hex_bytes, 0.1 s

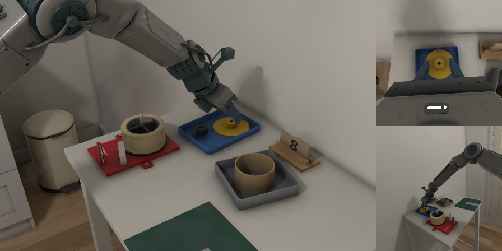R 79 549 935, 46 82 35, 60 0 -80, 50. Base. Camera 1457, -2 53 85, 100 4 0

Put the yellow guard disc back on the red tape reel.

7DB7FC8508008008008A8800800800
